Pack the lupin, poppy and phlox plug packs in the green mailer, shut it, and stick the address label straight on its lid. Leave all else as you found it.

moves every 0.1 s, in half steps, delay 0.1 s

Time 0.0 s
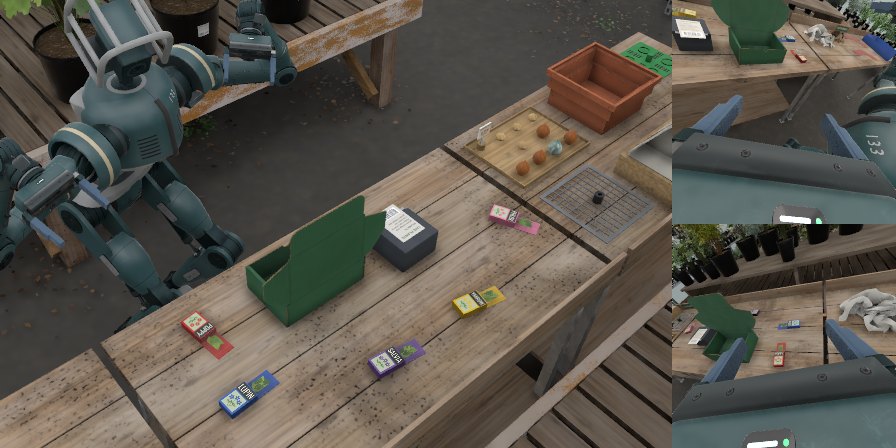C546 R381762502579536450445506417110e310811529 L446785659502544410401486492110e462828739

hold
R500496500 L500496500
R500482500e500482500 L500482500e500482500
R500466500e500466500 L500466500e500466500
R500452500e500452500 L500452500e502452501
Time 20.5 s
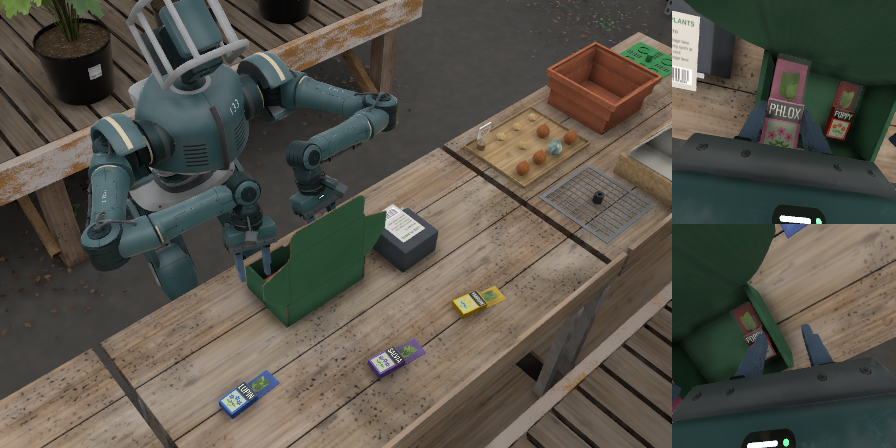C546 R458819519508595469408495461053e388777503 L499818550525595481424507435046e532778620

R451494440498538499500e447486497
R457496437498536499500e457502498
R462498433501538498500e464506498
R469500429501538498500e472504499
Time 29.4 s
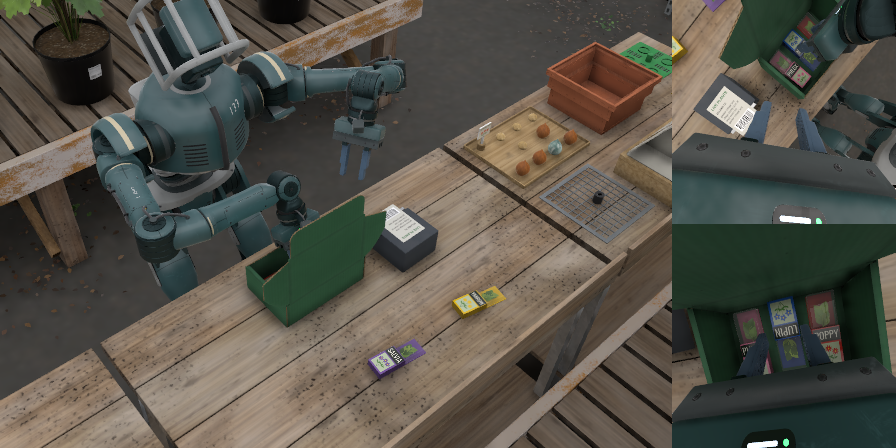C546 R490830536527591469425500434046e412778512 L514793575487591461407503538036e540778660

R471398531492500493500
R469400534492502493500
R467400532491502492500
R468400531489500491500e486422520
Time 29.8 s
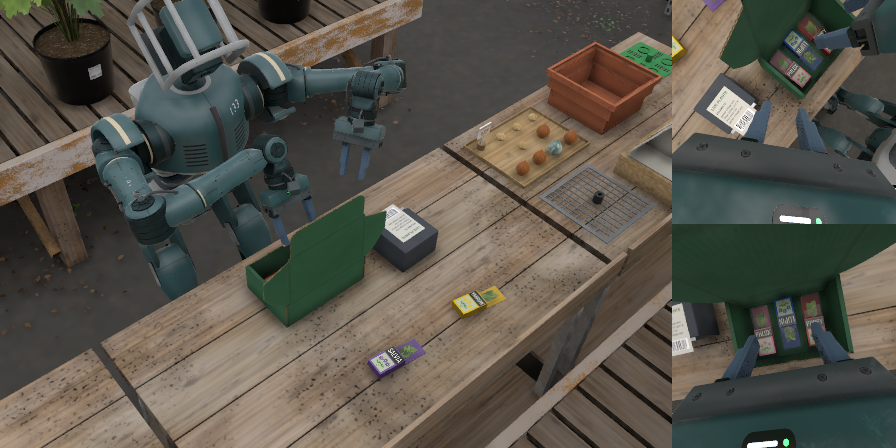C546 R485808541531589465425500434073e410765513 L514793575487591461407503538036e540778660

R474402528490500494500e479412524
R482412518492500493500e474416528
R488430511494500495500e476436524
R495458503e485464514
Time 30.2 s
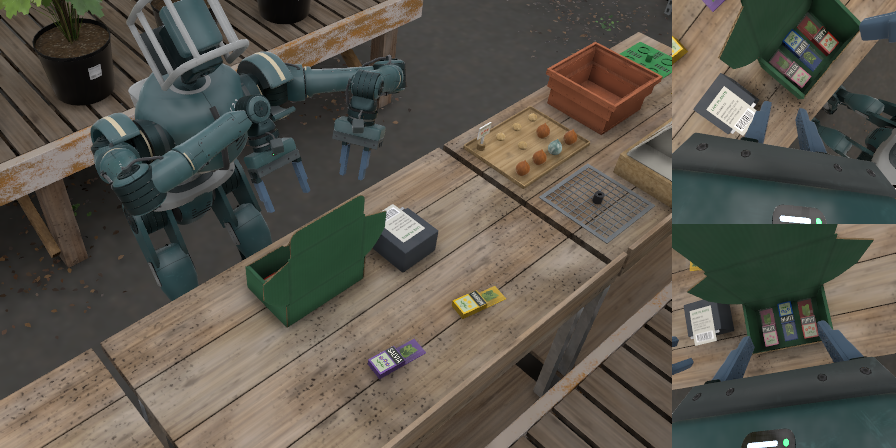C546 R478787548535584459424500435090e406749517 L514793575487591461407503538036e540778660

R498482499498500499500
hold
hold
hold
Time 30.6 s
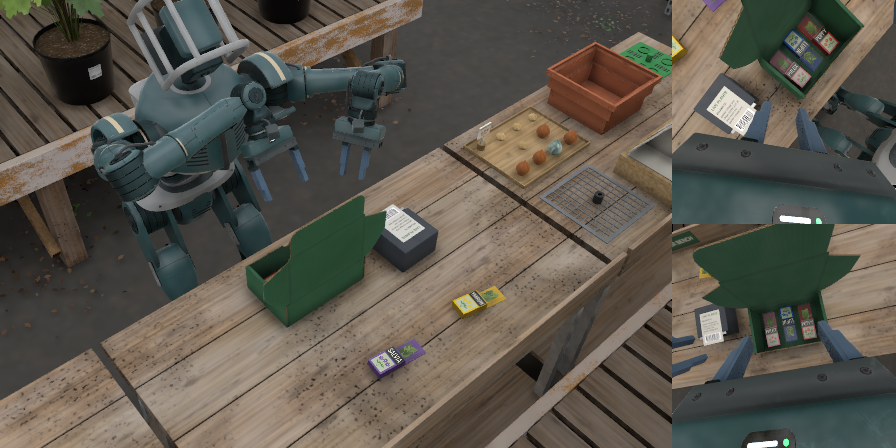C546 R477779548538582457424500435090e404744519 L514793575487591461407503538036e540778660

B495500500
B483501500
B469502500
R498496506 B460503500
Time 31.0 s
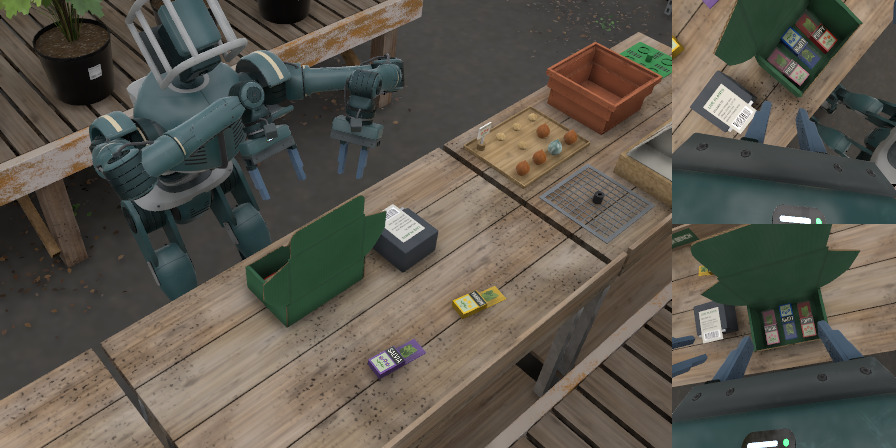C546 R475779551537582457424500435090e402744521 L511793578487591461407502538036e538778662

B463503500
B476502500
hold
hold
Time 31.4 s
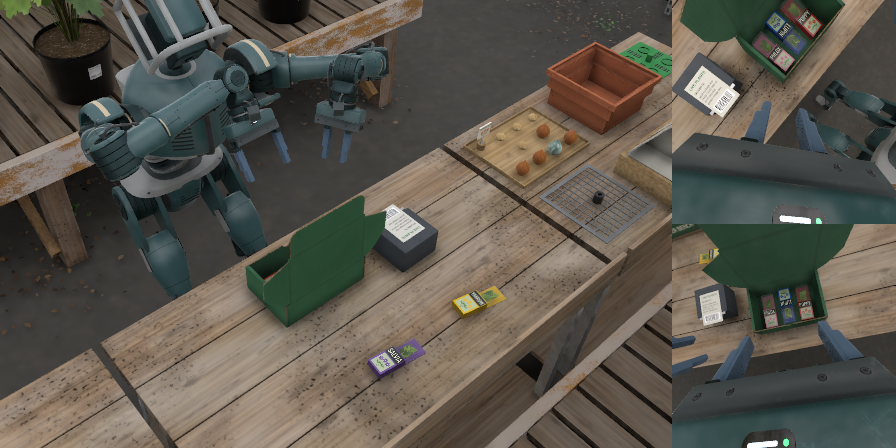C546 R467778563538582456424500435090e394744533 L503793590487591461407503537036e529778674

hold
hold
hold
hold
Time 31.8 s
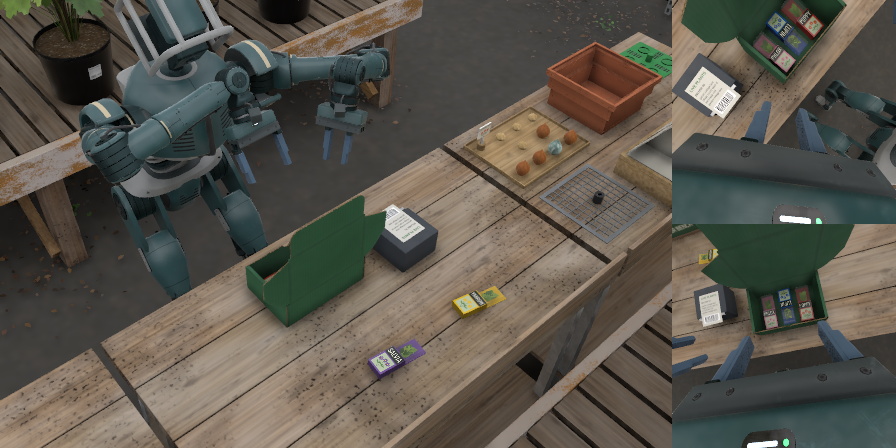C546 R467779562538582457424500435090e394744533 L503793589487591461407503537036e529778673

hold
R509496489 L509498489500504500500
R521490476 L522496477500510500500
R540482453 L542494454503518500500
R556472435 L559490437503524500500
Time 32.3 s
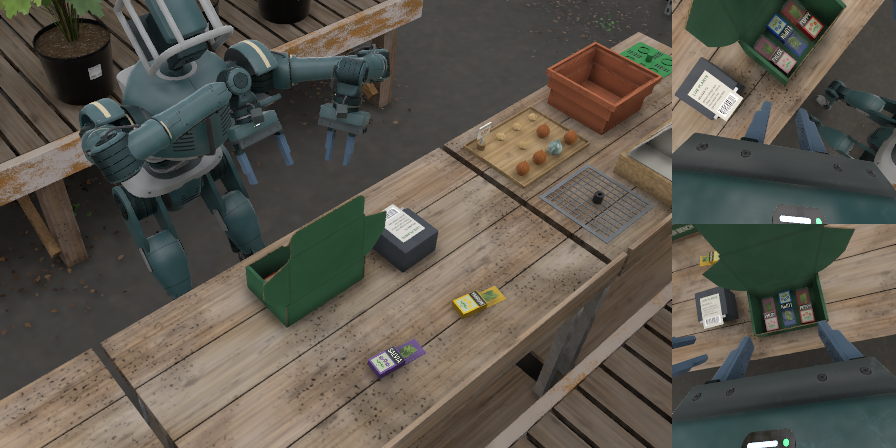C546 R469778560538582457424500435090e394744533 L506792586485591461409503541036e530778671

R565466424 L568488427503530500500
R566464423 L570490425503532500500
R569466422 L568494421503530500500
R571472421 L566500420503530500500
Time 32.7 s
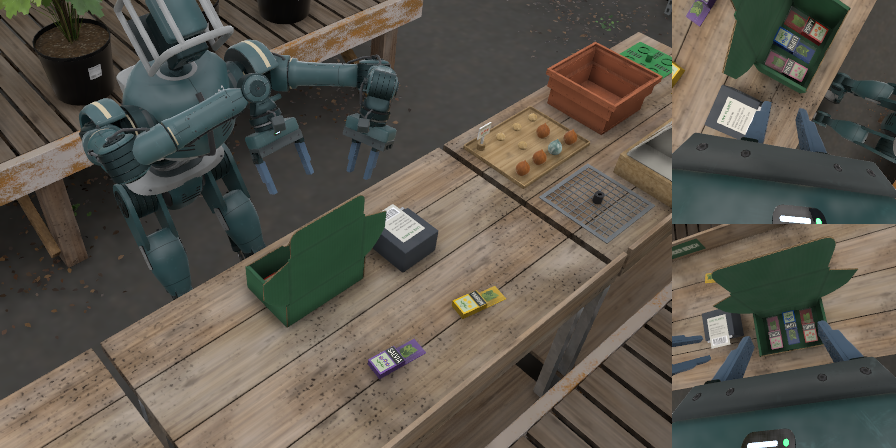C546 R482771545537582457424500435090e398745534 L519790572478592467419501558036e528776655

R570482418 L558510426501528498500
R569488420 L545516436501524498500
R559496435 L528516458501516498500
R545502451 L513510479
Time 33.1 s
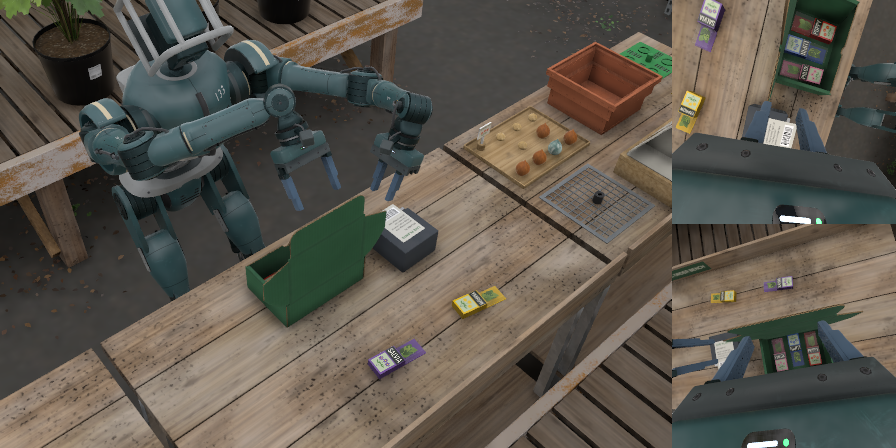C546 R497767528537583457424500435090e407747539 L532792557472592474432500574036e521771634

R525502474 L505504494498502499500
hold
hold
hold
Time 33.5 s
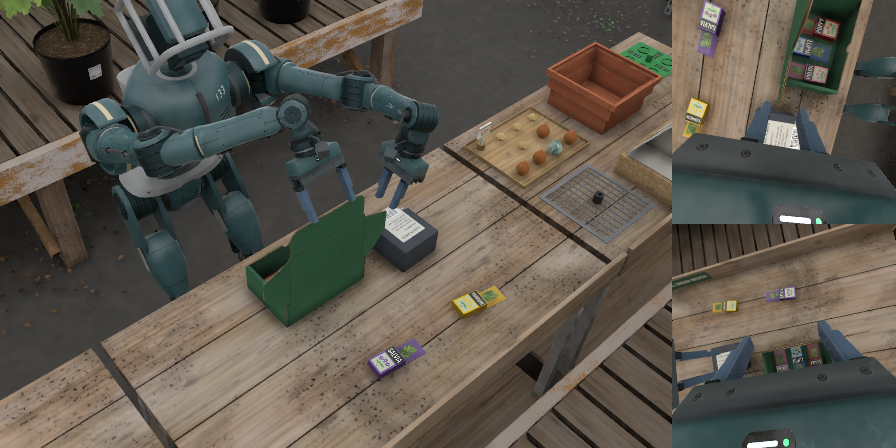C546 R503767521537582457424500435090e412749542 L533794554471593476435500576036e518770630

L501500498
hold
R501502498 L500504497
R503504497 L500512494
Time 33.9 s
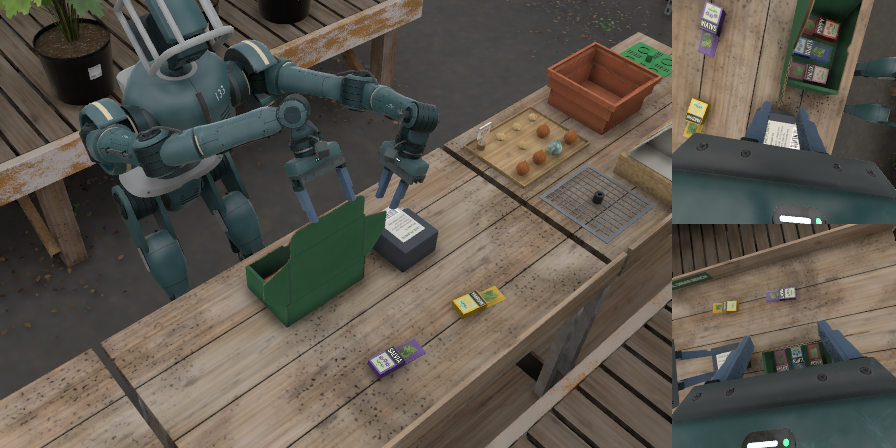C546 R503767521537582457424500435090e412749542 L533794554471593475435500576036e518770630

R504508495 L498528490500498500500
R507512492 L495542485
R508516491 L492546485500498500472
R508518488 L492540488
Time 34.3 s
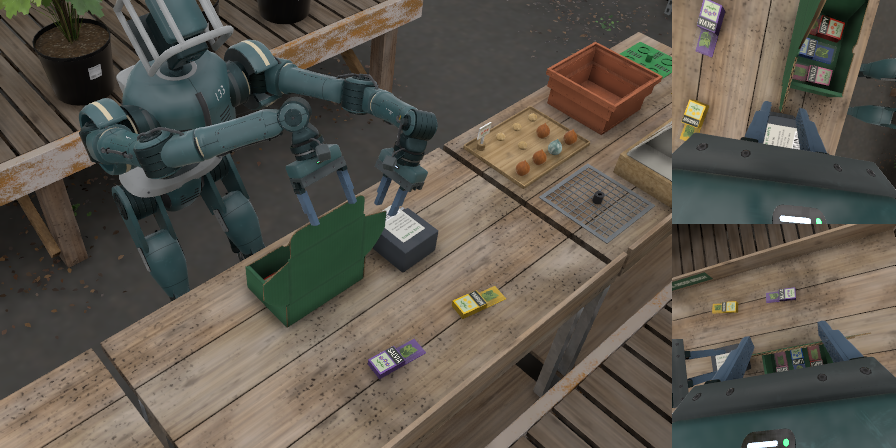C546 R503768520537582457424500435090e412749542 L533798552472593475434500575036e519773630

R508518488 L494526492500500500468
R508518488 L495512496
R508516488
R506516490
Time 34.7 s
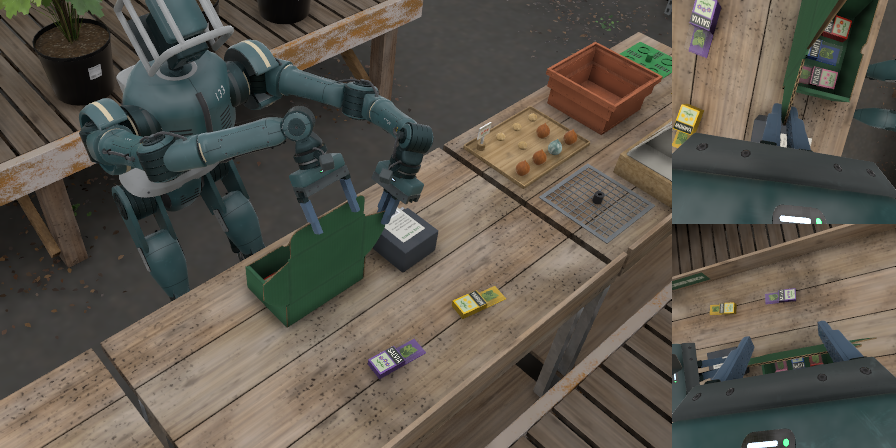C546 R505772518537582457424500435090e413751542 L531805550472593475434500575010e519776629

R503516497
R492512509
R482508521
R471506531
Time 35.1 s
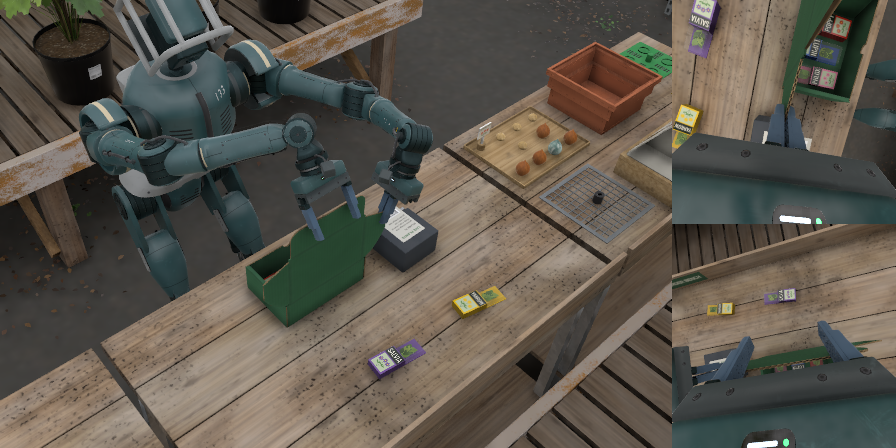C546 R505775517537582457424500435090e413753540 L531805550472593475434500575003e519776629

R467508535
R469516536
R470524535
R473534532
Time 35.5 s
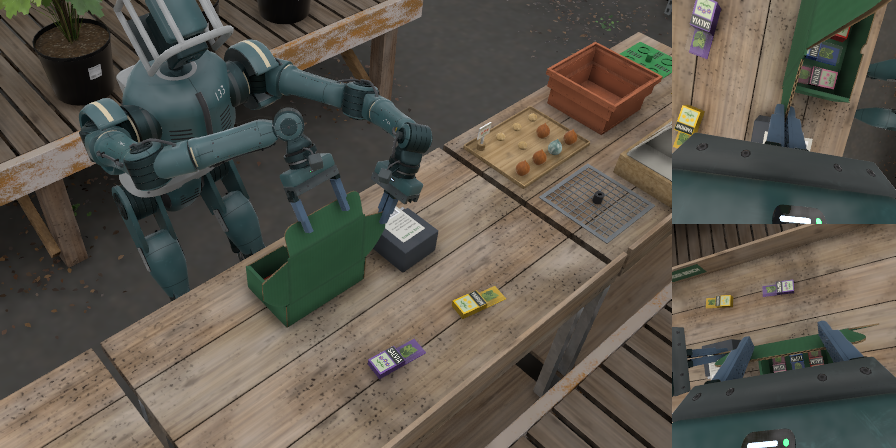C546 R499777524538582456424500435090e407752536 L531805550472593475435501576003e519777630

R478542526
R484550518
R490548515
R494542510
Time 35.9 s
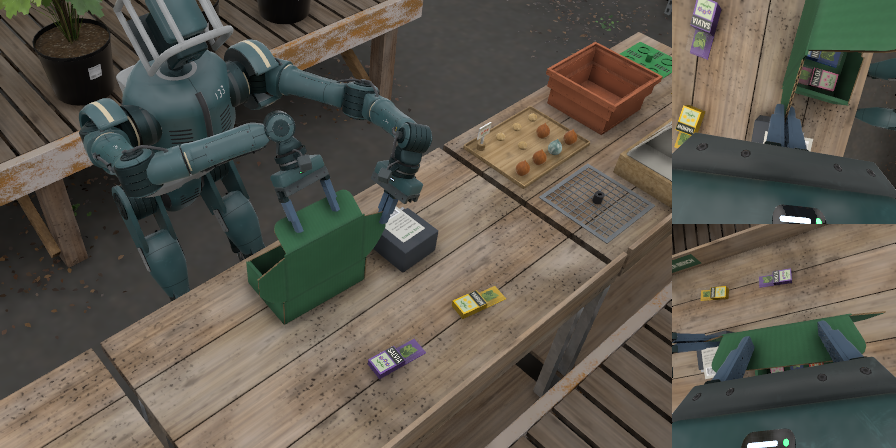C546 R495784529538581456424501435090e403754532 L531805550472593474435502576003e520777630

R500522503
R504496498
R509470489
R518450479
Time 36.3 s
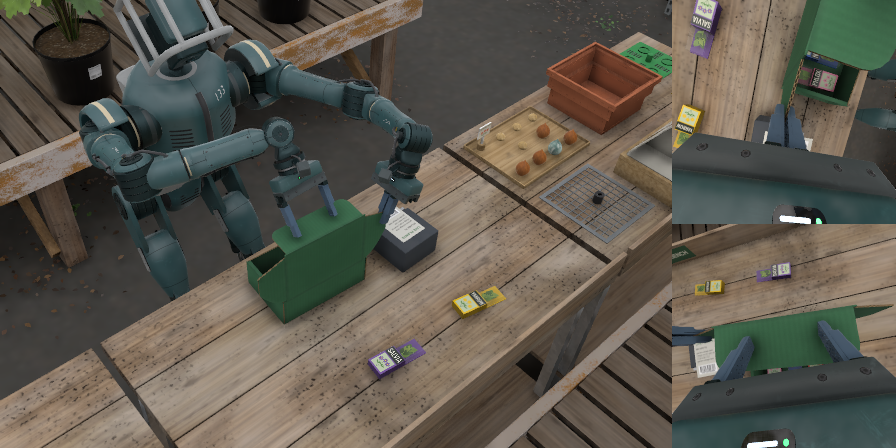C546 R494787530537582456424500435090e403756531 L531805550472593474434501575003e519776630

R519442472502492501500
R508444470500482503500 L500500500500500500500
R492452469500474503500
R481460470499468504500
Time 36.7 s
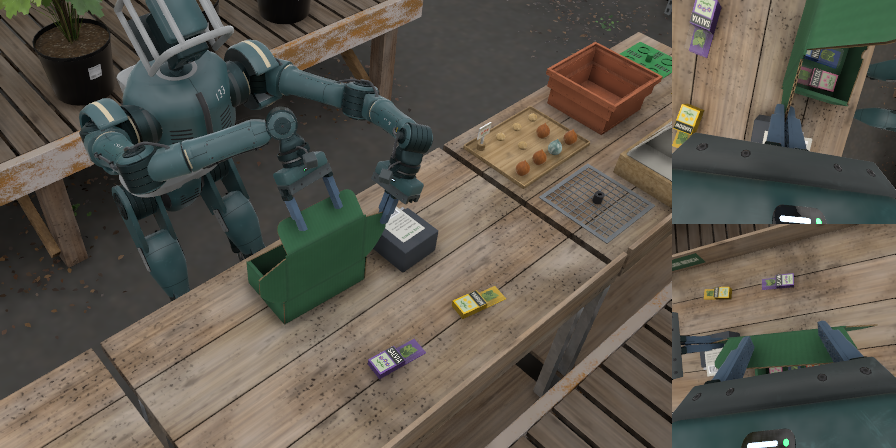C546 R497776525539583459428499430090e404752534 L531805550472593475434501575003e519776630

R474468472499464504490
R471472470500462506500
R468480467500462506460
R466486466500462506460
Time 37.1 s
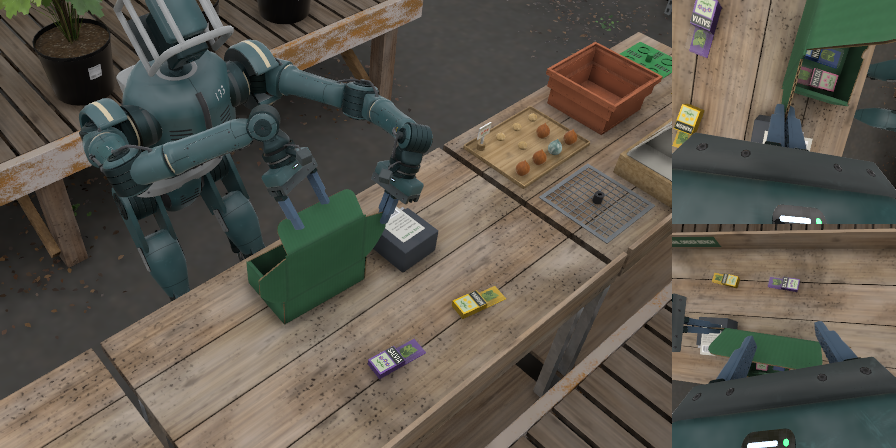C546 R492769519545584470448497414080e398752530 L531805550472593475434501575003e519776630

R463492466500462506465
R463496466500464506500
R463500463500464506500
R465506464500462506500
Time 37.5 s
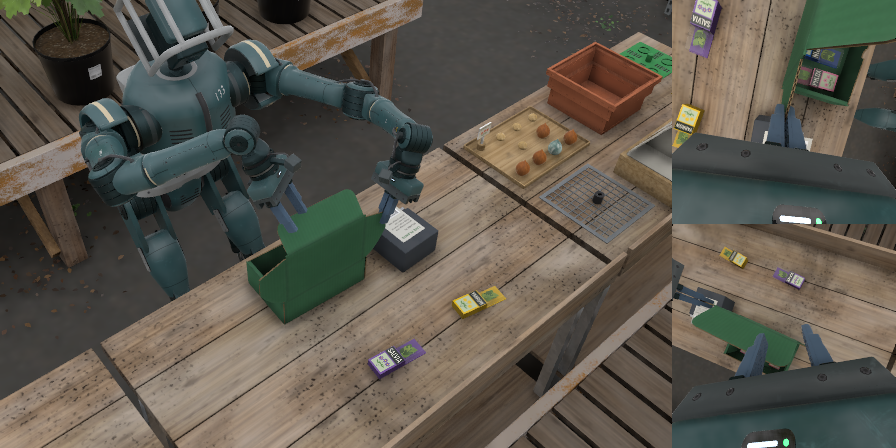C546 R484767512548586483474496404044e391754526 L531805550472593475434501575003e519776630

R465512464500462506500
R465516464499462507500
R466522466499462507500
R468528470500464506500
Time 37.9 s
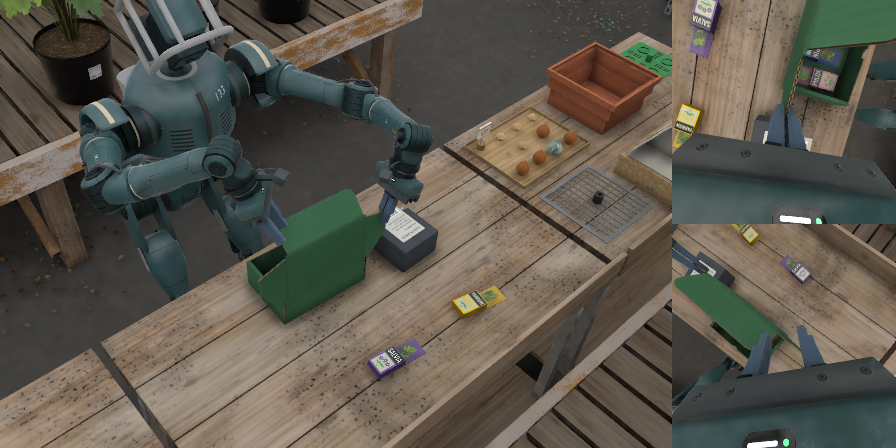C546 R476769504546589497502496400036e388757524 L531805550472593475434501575003e519776630

R471532472499464504500
R472538474499462504500
R476544479499462507500
R480546483499464507500
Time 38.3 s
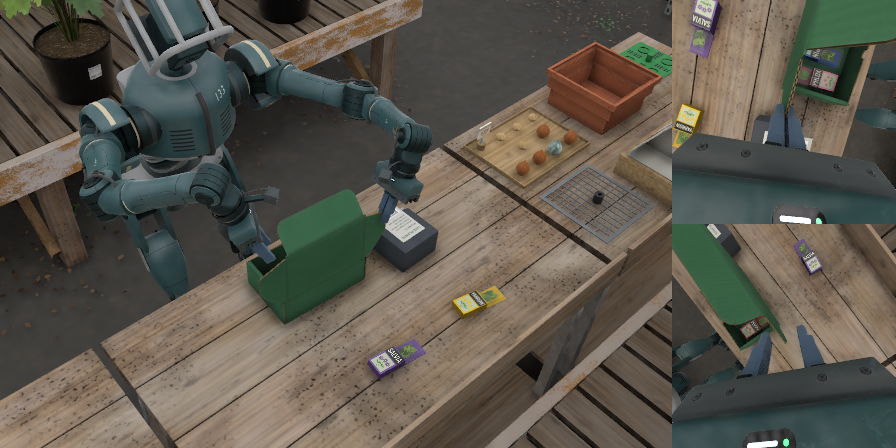C546 R471774499543590508526496403036e387761522 L531805550472593475434501575003e519776630

R485550487500464506500
R489554491500464506500
R495552496500466506500
R497542500499474504500
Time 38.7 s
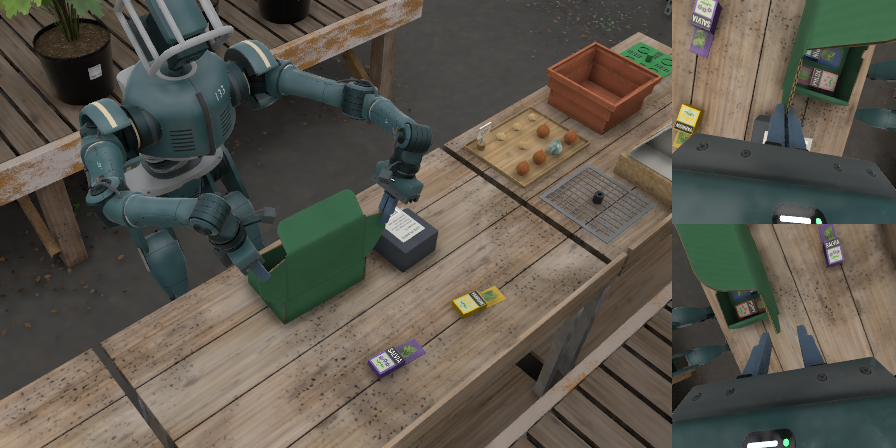C546 R466786495534592520553498416036e390765522 L531805550472593475434501575003e519776630

R499526502500484503500
hold
R500502500
hold
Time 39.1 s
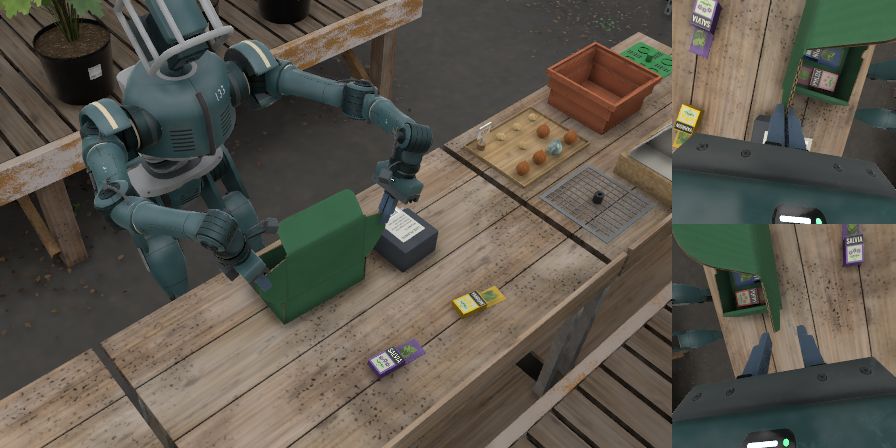C546 R466792495529593525565500424036e393767523 L531805550472593475434501575003e519776630

hold
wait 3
L501500498
hold
hold
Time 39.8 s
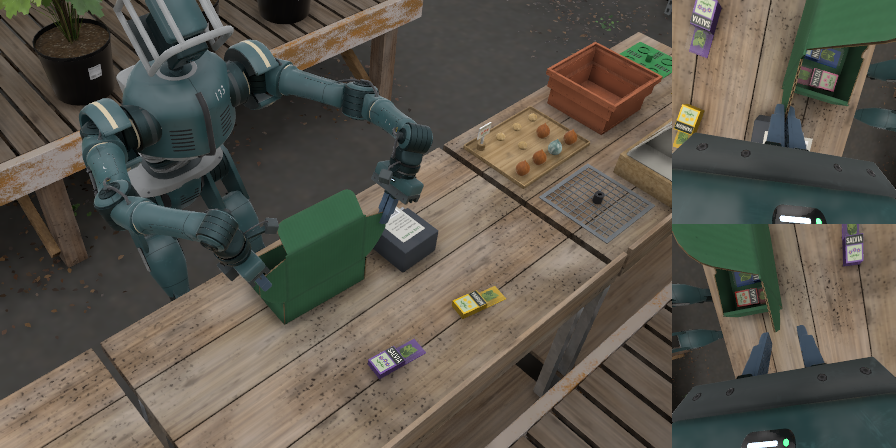C546 R466792495529593524564500423036e393767523 L531805550472593475434501575003e519776630

hold
R498510509500504500500
R497522516500506500500
R499536520500508500500
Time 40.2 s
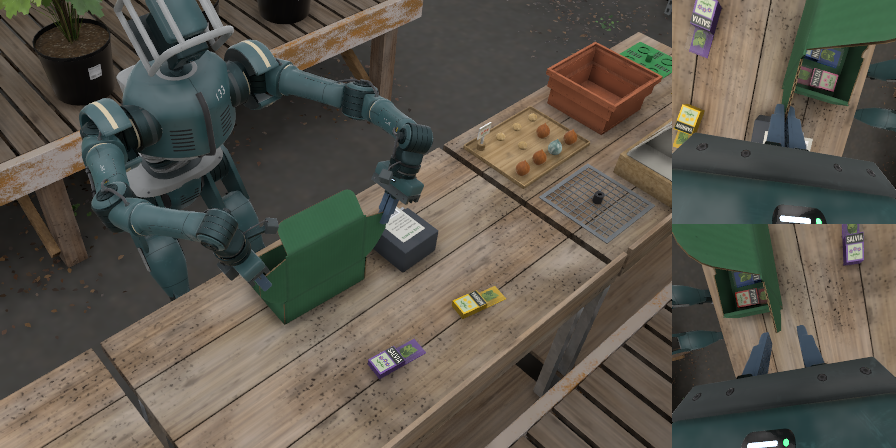C546 R466794496529593524563500422036e391768522 L531805550472593475434501575003e519776629

R505544522500508500471
R507544519
R508534512500502500500
R505518504
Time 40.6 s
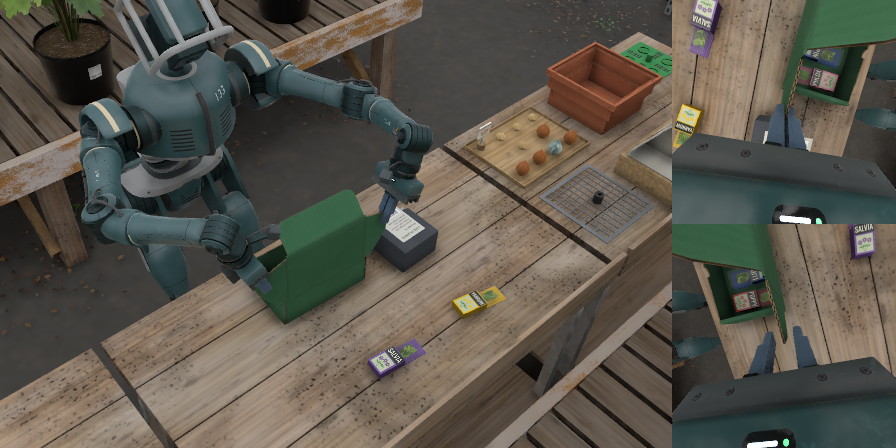C546 R467802500530593522560500420021e386774519 L531805550472593475434501575003e519776629

hold
R500500500
R500500500500500500495
hold
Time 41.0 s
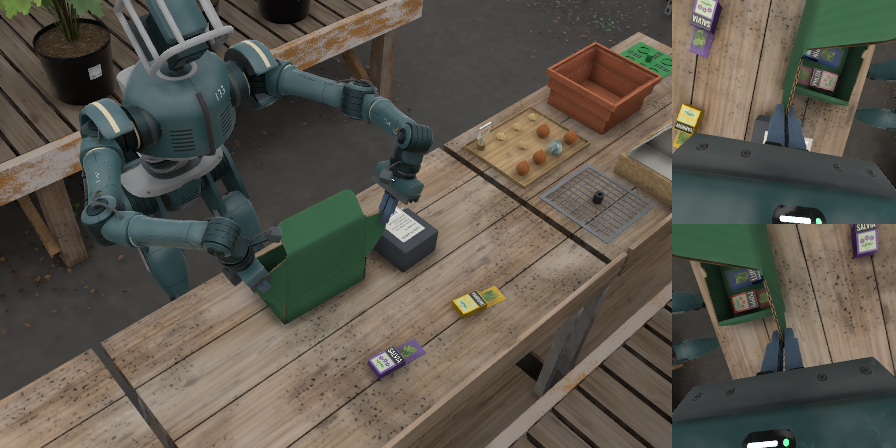C546 R467804500530593522559500419005e385775519 L531805550472593475434501575003e519776629

hold
hold
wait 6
R500500503500506500500 L499500502500496500500
R498500506500512500500 L497500503500490500500
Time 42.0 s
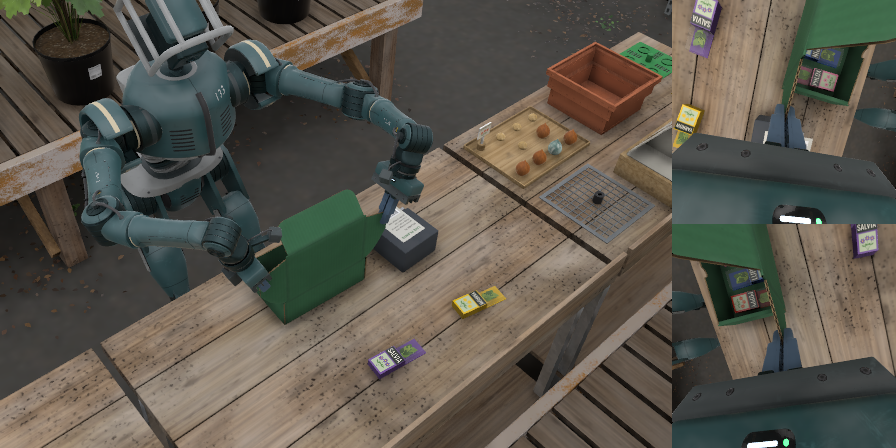C546 R467804500530593522559500420002e385775519 L531805550472593475434501575003e519776629

R494500510500522500500 L495500503500482500500
R493500515500530500500 L495500503500476500500
R493500518500534500500 L490500505500470500500
R494500516500536500500e464494496 L489500506500466500500
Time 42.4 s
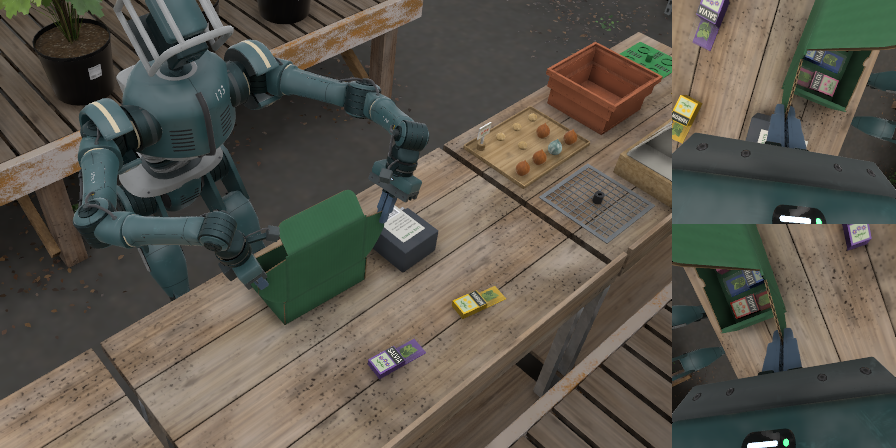C546 R466804502533593517547500412002e380776518 L531805550475593472426501567003e521778633

R496500517500538500500 L488500508500464500500
R497500519500538500500 L485500508500462500500
R497500519500538500500 L485500508502462501500
R497500519502538501500 L485500505502462501500
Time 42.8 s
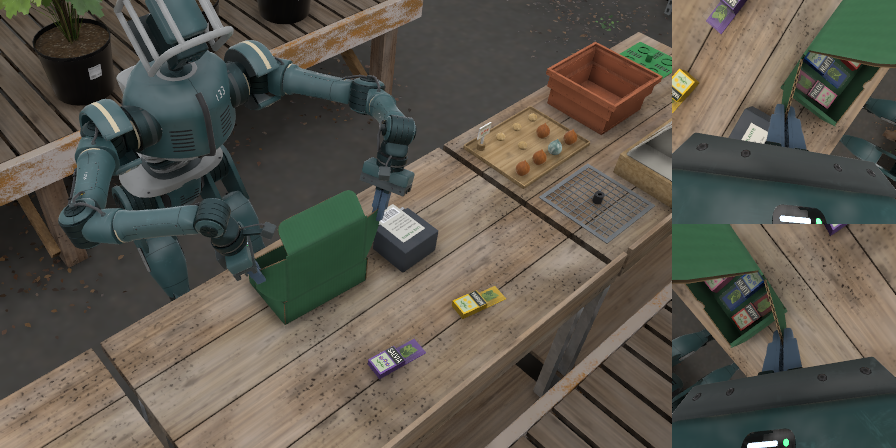C546 R465804506537593507521499402002e374775517 L528805552483592466411501546003e524780640

R500500518502538501500 L483500504500462500500
R500500518502538501500 L483500504500462500500
R503500518502538501500 L483500504500462500500
R504500517502538501500 L482500503500462500500
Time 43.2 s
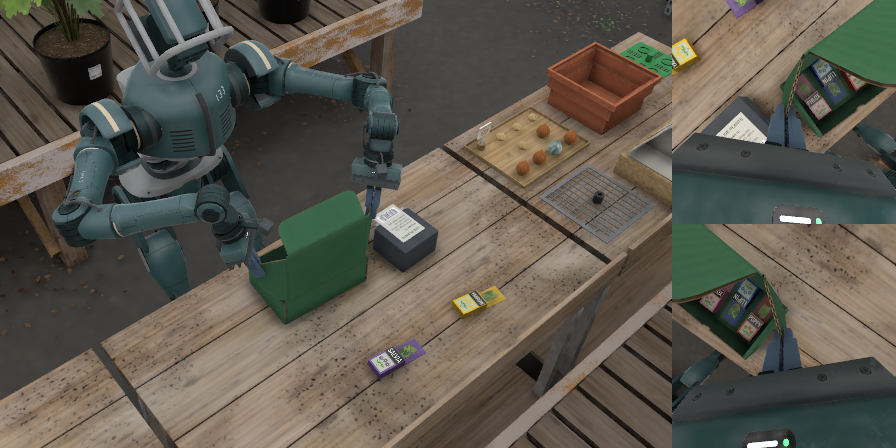C546 R465804509538592498496499400002e371774517 L525805553492592463403501523003e526780644

R504500517500538500500 L483500501500462500500
R504500517500538500500 L484500500500462500500
R506502518502538501500 L483500498500462500500
R506502518500538500500 L483502498500462500500
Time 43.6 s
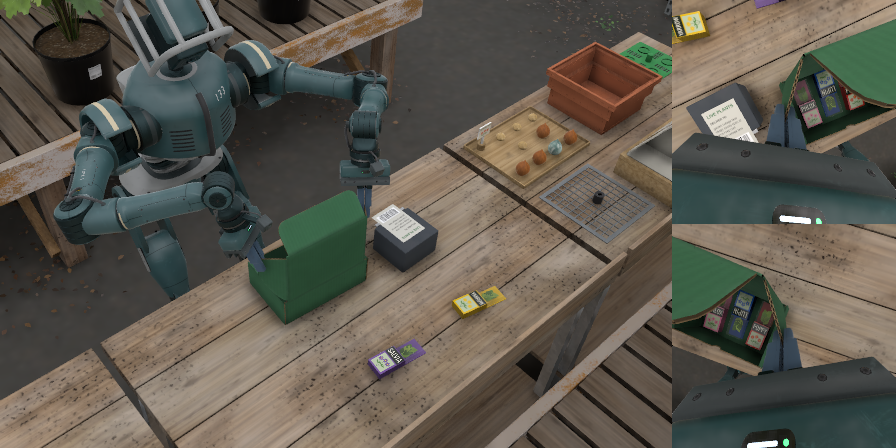C546 R465804513536592486466499406002e373772517 L521805553504592462400501492003e526779645

R507502516500538500500 L483502498497462500500
R507502516500538497500 L483502498496462499500
R507504516498538496500 L481502497494462498500e497488492
R507504519497538495500 L481504497493462496500
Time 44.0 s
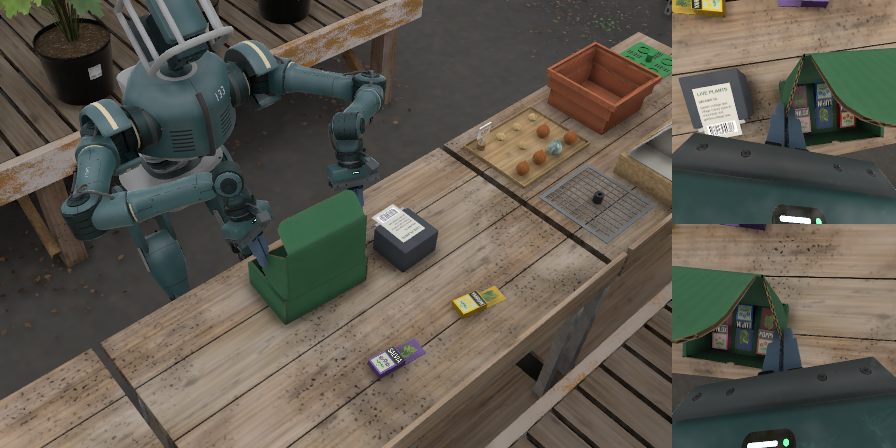C546 R467804517532592476441499419002e377770518 L517805553514592463406500465003e525778643

R506506521495536493500 L482506500490464497500
R504510520492534491500 L480510501487466494500
R499514520489528485500 L480512504482470490500
R496518520484524481500 L482516508476476488500
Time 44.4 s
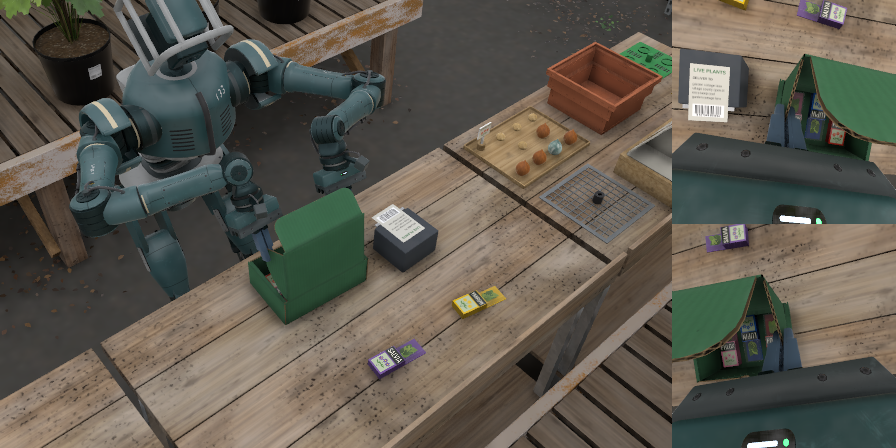C546 R468805521530588463422499437002e381768519 L512806553527588462419500442003e525777641

R490522521480516480500 L485522514473484485500
R487526521476510479500 L487526518472490481500
R484530518474504478500 L489528519471494478500
R484532515474502478500 L490530518473498477500
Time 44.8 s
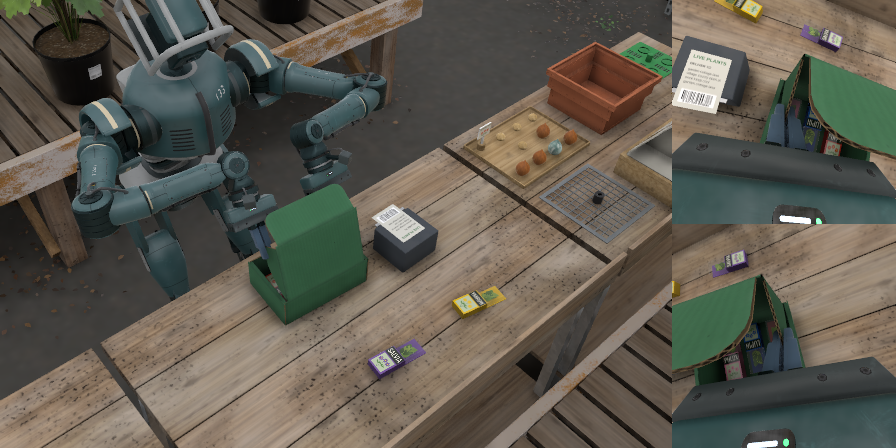C546 R467809526537575446416502446002e381770519 L508811555542576450426496433003e526781645

R484532513473498479500e498520499 L494532516474502475500
R485532511473496482500e500520497 L497532516476504476500
R487528510475494486500e500520497 L500528516480504477500
R488524505481492489500 L502522513486504480500
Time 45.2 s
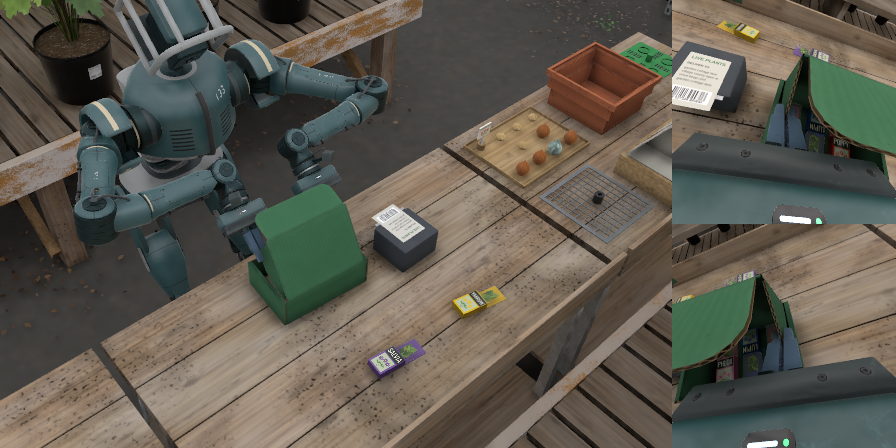C546 R464815529548555432418503443002e380774518 L506817559551556435423496436003e528788651

R492516503490494494500 L503514508492502488500
R496508502497498497500 L505508504497500495500
R497504500
hold
